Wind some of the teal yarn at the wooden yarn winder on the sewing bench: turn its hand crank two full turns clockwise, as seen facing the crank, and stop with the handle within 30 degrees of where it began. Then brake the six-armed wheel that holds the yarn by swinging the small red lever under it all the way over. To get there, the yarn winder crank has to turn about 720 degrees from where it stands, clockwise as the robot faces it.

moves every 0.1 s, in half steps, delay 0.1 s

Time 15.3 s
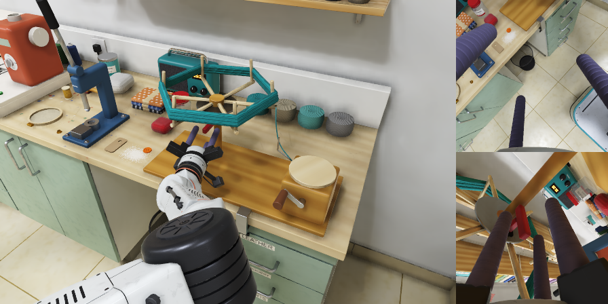C538 R486634444521500598500600500053e492579301 L368582396570563534542502409116e232572357

R502532501
R502528504
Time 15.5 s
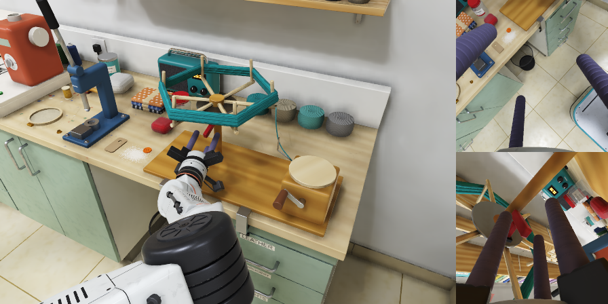C538 R486637444521500598500600500053e491582303 L368582396570563534542502409116e232572357

R504524505
R506518506
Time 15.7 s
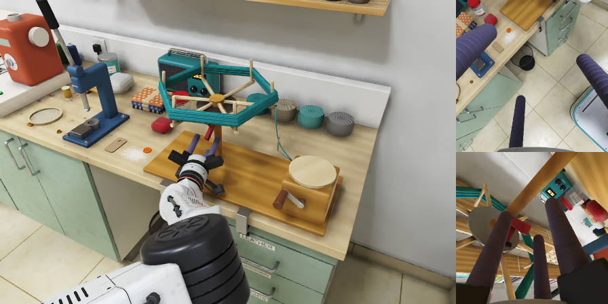C538 R486641445521500598500600500053e490584304 L368582396570563534542502409116e232572357

R502508504
hold
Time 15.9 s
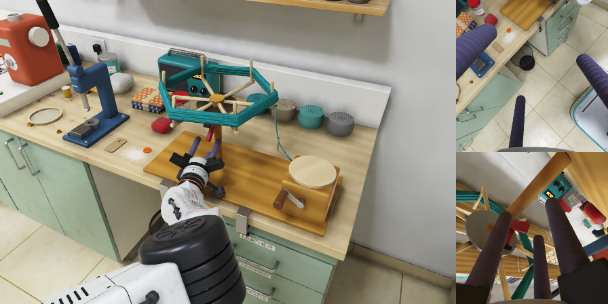C538 R487642445521499598501600501053e489585304 L368582396570563534542502409116e232572357

R502504501
hold
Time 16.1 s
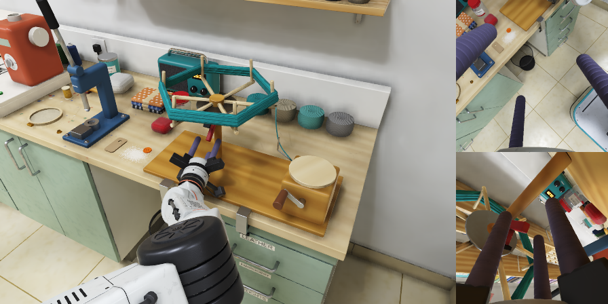C538 R487642445521499598501600501053e489585304 L368582396570563534542502409116e232572357

R502504497
R496502479
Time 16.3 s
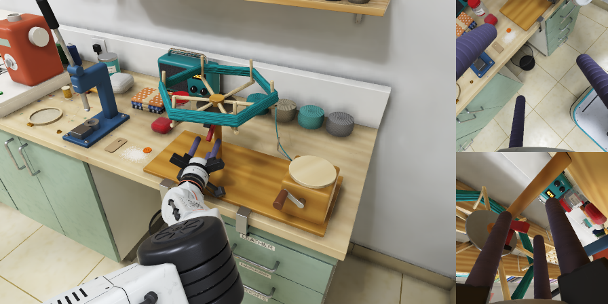C538 R487642445521499598501600501053e489585304 L368582396570563534542502409116e232572357

R492498455
R487486429
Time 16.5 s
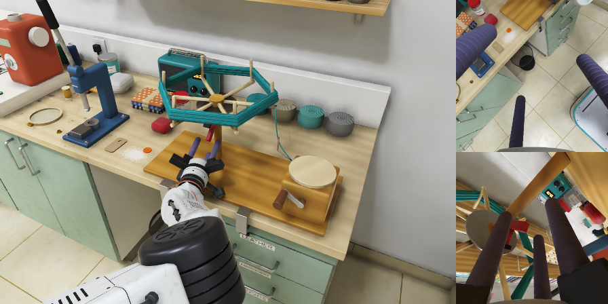C538 R486643443521500598500600500053e492583301 L368582397570563534542502409116e232572357

R482482407e539484440
R478482398e539486428
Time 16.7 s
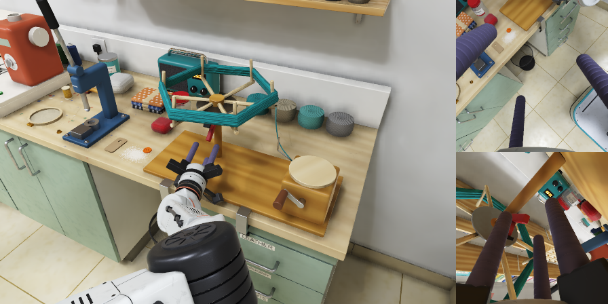C538 R484641434521500598500600500053e496581294 L368582396570563534542502409116e232573357

R478484398 Le502496504
R480484401
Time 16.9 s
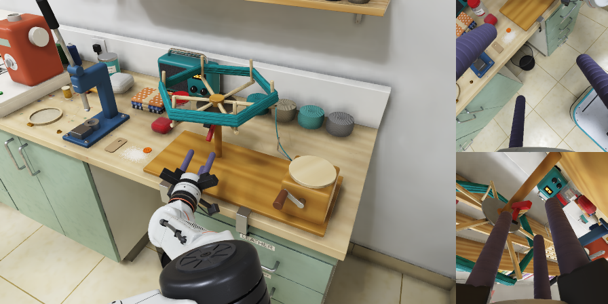C538 R482639422521501598500600499053e501579286 L368581396570563534542502409116e232572357

R482490407
R484484430
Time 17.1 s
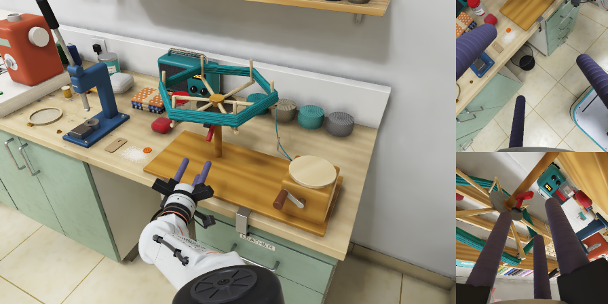C538 R480639412521501598500600499053e504578278 L368582396570563534542502409116e232572357

R488490451
R494494475
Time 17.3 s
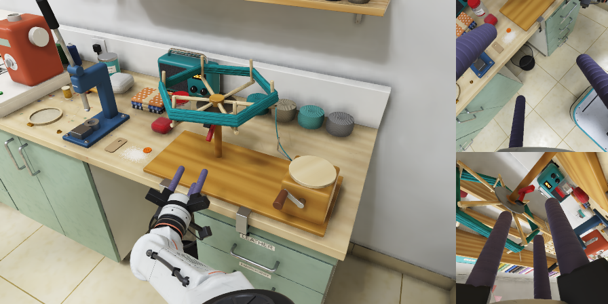C538 R478637405521501598500600499053e505578273 L368582396570563534542502409116e232572357

hold
R498498499
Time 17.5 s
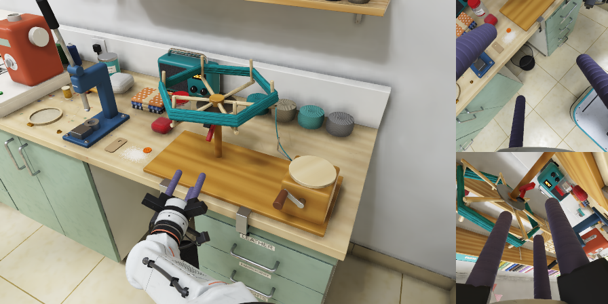C538 R478637403521500598500600500053e505578273 L368582396570563534542502409116e232572357

hold
R499498497
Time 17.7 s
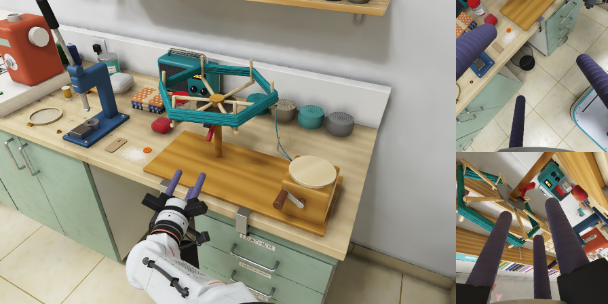C538 R478637403521500598500600500053e505578273 L368582396570563534542502409116e232572358

hold
hold
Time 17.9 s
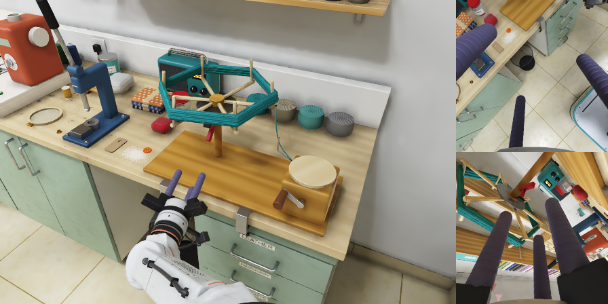C538 R478637403521500598500600500053e505578273 L368582396570563534542502409116e232572357

hold
hold
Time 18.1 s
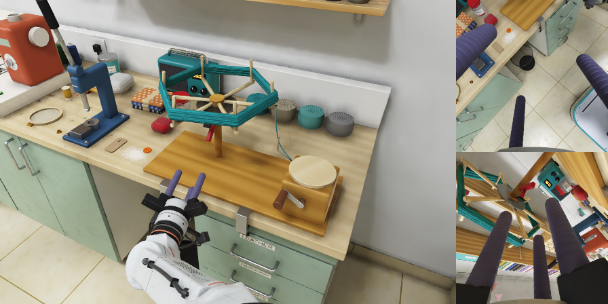C538 R478637403521500598500600500053e505578273 L368582396570563534542502409116e232572357

hold
hold
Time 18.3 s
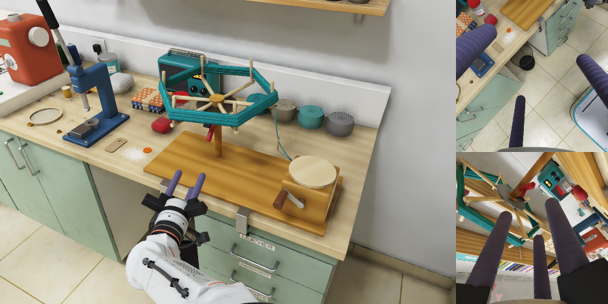C538 R478637403521500598500600500053e505578273 L368582396570563534542502409116e232572357

done
